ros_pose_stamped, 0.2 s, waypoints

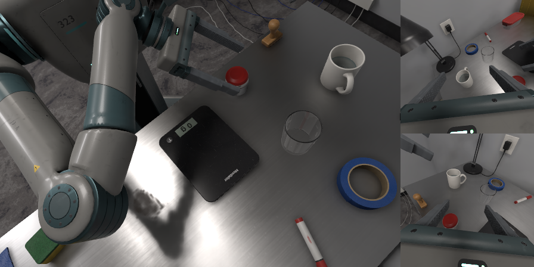R 419 166 163, 57 56 -60, 67 -74 -5, 104. L 444 393 252, 75 -26 -61, -43 -89 -15, 128. Camera 704 -86 638, -40 18 -90, 63 76 -14
right_pose: {position: {x: 0.4186, y: 0.1661, z: 0.1628}, orientation: {x: -0.839, y: -0.310, z: -0.409, w: 0.181}}
right_gripper: {position: 0.1040}
left_pose: {position: {x: 0.4445, y: 0.3930, z: 0.2523}, orientation: {x: 0.867, y: -0.232, z: 0.440, w: 0.029}}
left_gripper: {position: 0.1280}

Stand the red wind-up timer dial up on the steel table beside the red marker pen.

right_pose: {position: {x: 0.3704, y: 0.1893, z: 0.1281}, orientation: {x: -0.837, y: -0.328, z: -0.406, w: 0.163}}
left_pose: {position: {x: 0.4444, y: 0.3931, z: 0.2519}, orientation: {x: 0.866, y: -0.233, z: 0.441, w: 0.029}}
